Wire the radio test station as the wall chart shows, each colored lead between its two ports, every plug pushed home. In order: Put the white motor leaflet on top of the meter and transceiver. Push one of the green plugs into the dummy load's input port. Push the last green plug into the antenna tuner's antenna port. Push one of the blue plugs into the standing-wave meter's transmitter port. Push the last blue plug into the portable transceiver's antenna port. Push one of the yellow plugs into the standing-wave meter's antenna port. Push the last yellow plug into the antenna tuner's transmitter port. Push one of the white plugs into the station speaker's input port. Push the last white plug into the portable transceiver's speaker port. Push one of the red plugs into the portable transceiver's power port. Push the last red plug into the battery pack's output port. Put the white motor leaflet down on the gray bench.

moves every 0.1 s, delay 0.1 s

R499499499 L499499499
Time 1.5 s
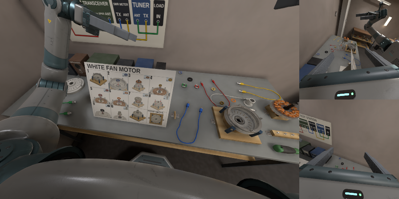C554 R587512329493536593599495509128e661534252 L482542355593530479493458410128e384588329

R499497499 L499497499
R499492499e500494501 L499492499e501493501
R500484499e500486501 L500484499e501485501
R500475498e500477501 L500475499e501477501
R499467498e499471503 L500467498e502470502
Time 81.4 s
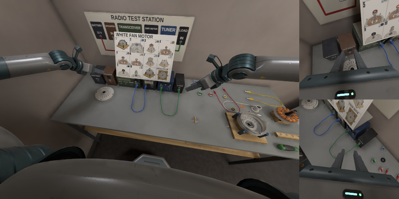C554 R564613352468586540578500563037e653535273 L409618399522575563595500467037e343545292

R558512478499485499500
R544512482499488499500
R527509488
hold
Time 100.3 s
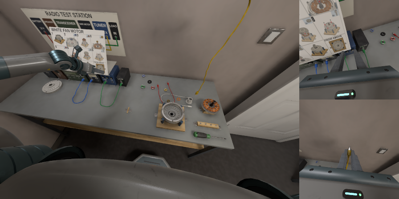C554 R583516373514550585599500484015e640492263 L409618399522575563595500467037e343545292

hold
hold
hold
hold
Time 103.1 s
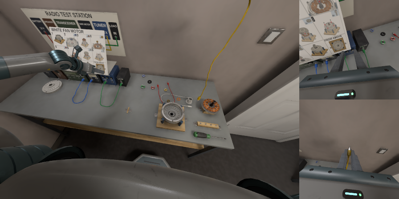C554 R583516373514550585599500484015e640492263 L409618399522575563595500467037e343545292

hold
hold
hold
hold
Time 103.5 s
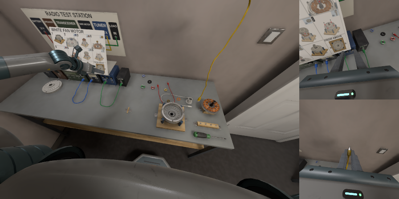C554 R583516373514550585599500484015e640492263 L409618399522575563595500467037e343545292

hold
hold
hold
hold
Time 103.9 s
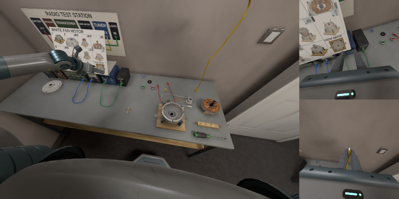C554 R583516373514550585599500484015e640492263 L409618399522575563595500467037e343545292

hold
hold
hold
hold
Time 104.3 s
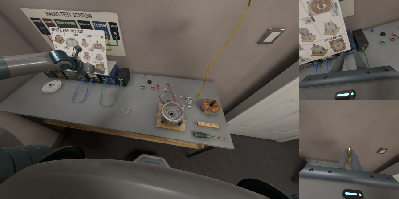C554 R583516373514550585599500484015e640492263 L409618399522575563595500467037e343545292

hold
hold
hold
hold
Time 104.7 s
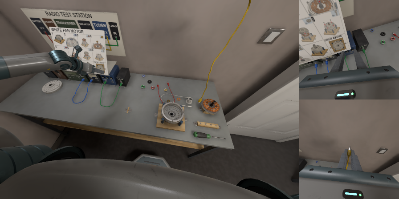C554 R583516373514550585599500484015e640492263 L409618399522575563595500467037e343545292

hold
hold
hold
hold
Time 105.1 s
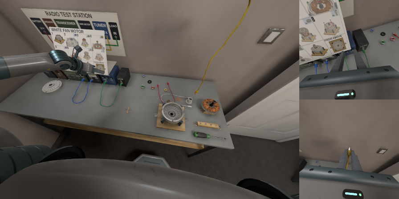C554 R583516373514550585599500484015e640492263 L409618399522575563595500467037e343545292

hold
hold
hold
hold
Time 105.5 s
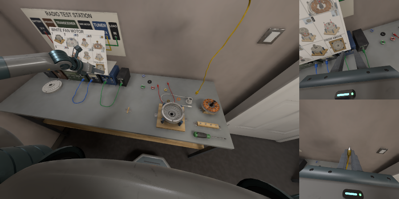C554 R583516373514550585599500484015e640492263 L409618399522575563595500467037e343545292

hold
hold
hold
hold
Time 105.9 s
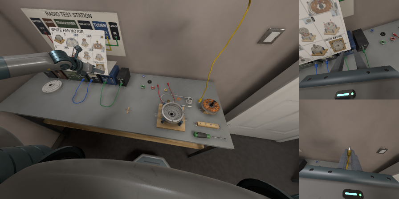C554 R583516373514550585599500484015e640492263 L409618399522575563595500467037e343545292

hold
hold
hold
R500489498
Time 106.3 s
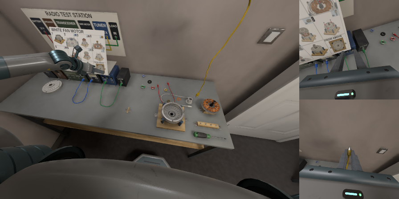C554 R583516373514550585599500484015e640492263 L409618399522575563595500467037e343545292

R500479498
R500471498
R501470498
R501477498
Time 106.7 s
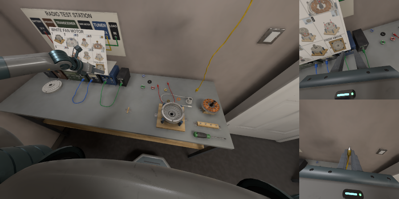C554 R583510373514550585599500484015e639490262 L409618399522575563595500467037e343545292

hold
hold
hold
hold
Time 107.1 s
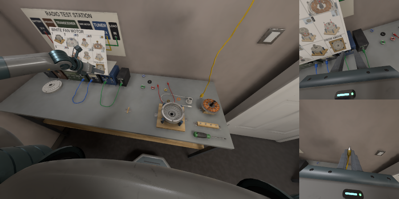C554 R583506373514550585599500484015e638489262 L409618399522575563595500467037e343545292

hold
hold
hold
hold
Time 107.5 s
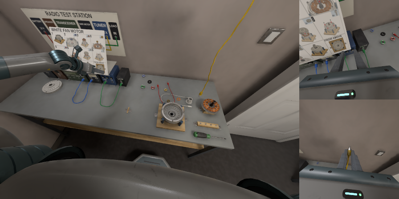C554 R583506373514550585599500484015e638489262 L409618399522575563595500467037e343545292

hold
hold
R501499498
hold
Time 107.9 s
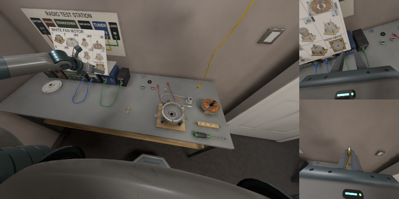C554 R583506373514550585599500484015e638489262 L409618399522575563595500467037e343545292

B500504500
B500511500
R499499498 B500521499
B500530499
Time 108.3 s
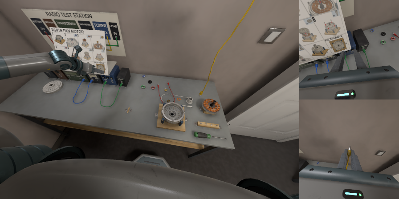C554 R583506373514550586599500484015e636489262 L409617399521575563595501467037e340545292

B500539499
B500547500
B500554499
B500560499
